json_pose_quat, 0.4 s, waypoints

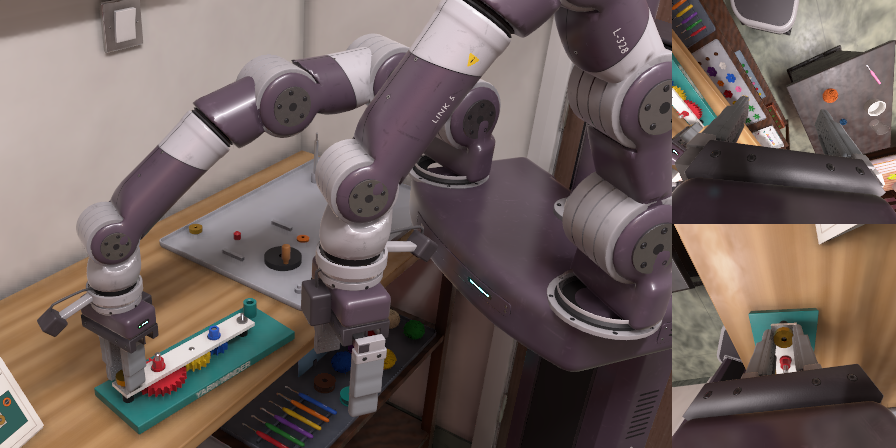R 589 -97 64, 0 0 -100, 57 -82 0, 27. L 378 169 233, 0 0 -100, 0 100 0, 94. Base. Camera 623 717 743, -33 -81 -48, -93 36 5
{"right": {"position": [0.589, -0.097, 0.064], "rotation": [0.000, 0.954, 0.299, -0.002], "gripper": 0.027}, "left": {"position": [0.378, 0.169, 0.233], "rotation": [0.001, 0.000, -1.000, 0.000], "gripper": 0.094}, "base": [0.000, 0.000, 0.000]}

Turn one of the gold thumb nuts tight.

{"right": {"rotation": [0.000, 0.979, 0.205, -0.001], "gripper": 0.000}}
